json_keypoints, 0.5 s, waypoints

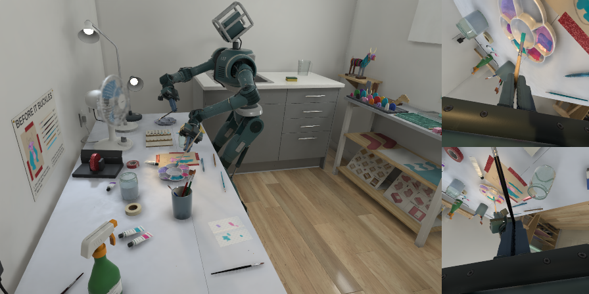R 449 275 205, -14 76 -63, -63 -56 -53, 3. L 422 607 109, 33 81 -49, -82 -1 -58, 7. Base. Camera 572 1831 685, -23 -88 -42, -97 23 3
{"right": {"points": [466.6, 183.9, 281.1, 456.8, 281.8, 211.4, 442.1, 268.7, 199.0]}, "left": {"points": [382.1, 509.8, 167.3, 411.3, 606.6, 101.4, 433.0, 606.9, 116.8]}, "base": [0.0, 0.0, 0.000]}

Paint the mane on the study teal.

{"right": {"points": [466.7, 184.0, 280.8, 456.0, 281.0, 210.3, 443.3, 269.8, 199.6]}, "left": {"points": [367.9, 382.9, 160.6, 399.3, 480.3, 97.2, 415.7, 480.4, 108.6]}, "base": [0.1, 0.2, 0.000]}
